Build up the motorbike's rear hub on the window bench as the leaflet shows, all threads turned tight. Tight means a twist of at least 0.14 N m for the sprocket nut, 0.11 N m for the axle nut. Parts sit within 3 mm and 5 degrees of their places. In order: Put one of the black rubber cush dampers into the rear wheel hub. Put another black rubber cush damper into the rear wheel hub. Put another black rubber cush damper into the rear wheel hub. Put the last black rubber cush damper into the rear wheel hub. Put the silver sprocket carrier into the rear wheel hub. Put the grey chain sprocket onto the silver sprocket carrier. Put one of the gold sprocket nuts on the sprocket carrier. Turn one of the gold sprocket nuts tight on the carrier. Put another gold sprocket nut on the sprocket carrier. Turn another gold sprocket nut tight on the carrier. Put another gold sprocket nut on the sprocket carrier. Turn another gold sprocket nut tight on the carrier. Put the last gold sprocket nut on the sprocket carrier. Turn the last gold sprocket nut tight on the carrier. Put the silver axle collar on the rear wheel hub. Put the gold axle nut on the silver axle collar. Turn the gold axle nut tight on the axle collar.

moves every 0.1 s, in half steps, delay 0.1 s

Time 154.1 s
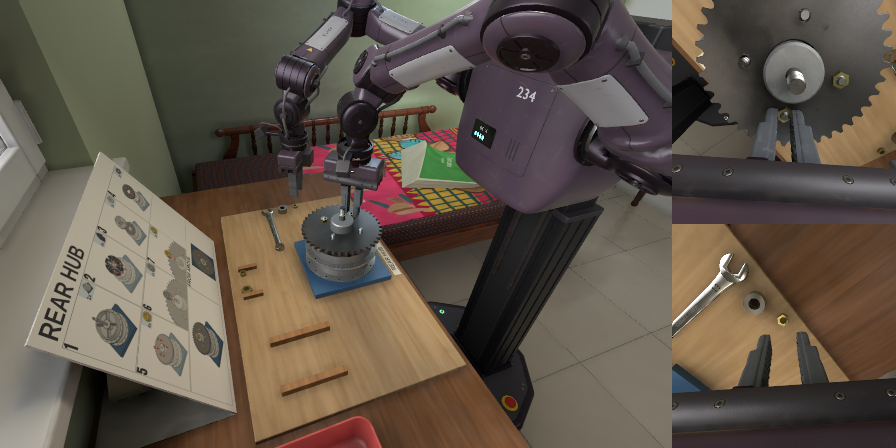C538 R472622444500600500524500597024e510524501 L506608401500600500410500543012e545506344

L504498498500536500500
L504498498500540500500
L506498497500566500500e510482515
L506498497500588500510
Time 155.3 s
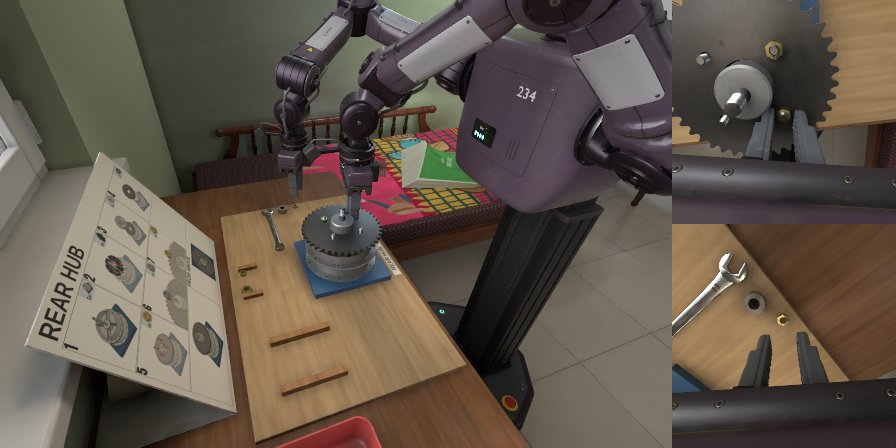C538 R472622444500600500524500597024e510524501 L507608401500600500478500598018e549499348

L500498502500396500500e482528482
L500500502500392500500
L500498502500390500500
L498498502500392500500e482530488
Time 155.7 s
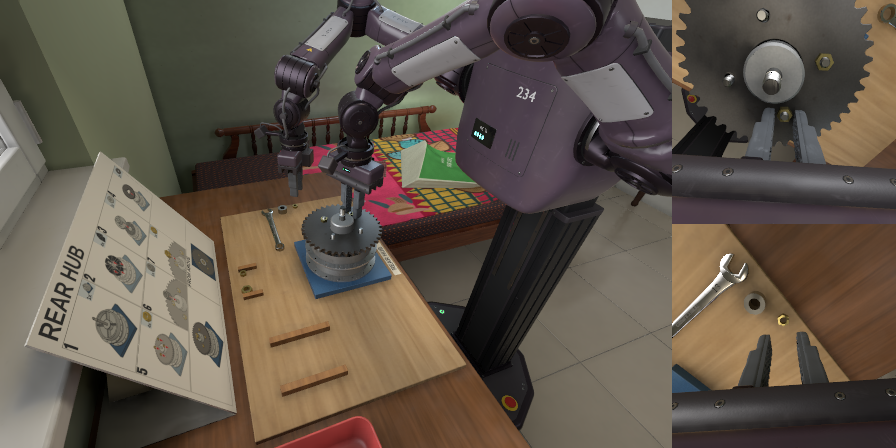C538 R472622444500600500524500597024e510524501 L506608401500600500413500550018e545506344

L498500500500392500500
L498500498500396500488
L500498498500422500500
L502498498500450500500e494510503
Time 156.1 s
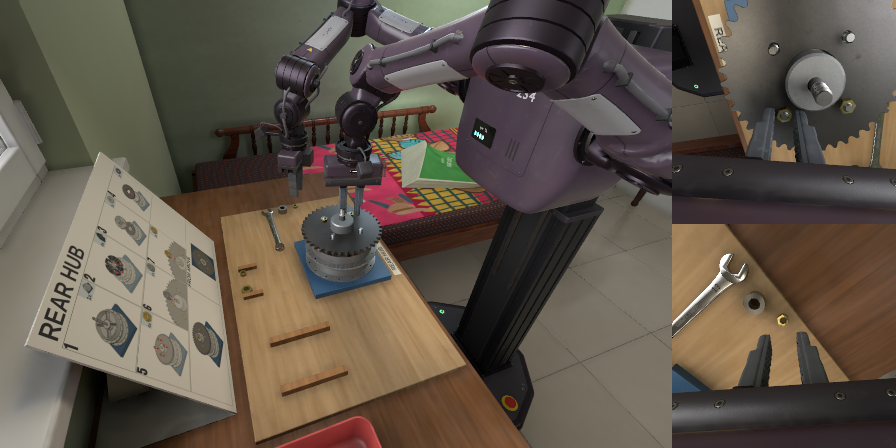C538 R472622444500600500524500597024e510524501 L505608401500600501402500479017e542512340

L502498498500462500500
L502498498500466500500
L502498498500464500500
L502498500500474500500
